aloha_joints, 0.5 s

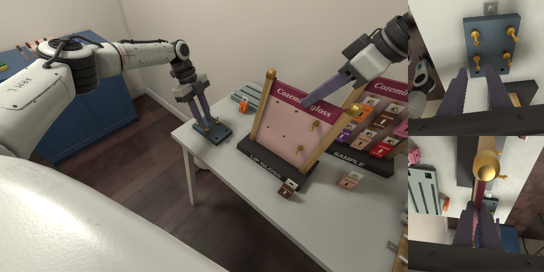R joints 96 21 -83 68 102 -78 -25, 592 -26 271, 13 40 -91, -95 30 0, 9. L joints 84 37 -102 50 123 -75 -98, 577 262 75, -7 -43 -90, 97 -22 3, 32. Torso joints 392. Base. Head 28 49. Camera 139 37 558, 58 31 -75, 47 -88 0
[1.461, 0.649, -1.776, 0.865, 2.146, -1.313, -1.713, 0.25, 1.676, 0.367, -1.452, 1.186, 1.788, -1.357, -0.438, 0.07, 0.392, 0.000, 0.000, 0.000, 0.488, 0.854]

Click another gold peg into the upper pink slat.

[1.384, 0.556, -1.760, 0.718, 2.137, -1.316, -1.754, 0.25, 1.676, 0.367, -1.452, 1.185, 1.788, -1.356, -0.439, 0.00, 0.392, 0.000, 0.000, 0.000, 0.488, 0.854]
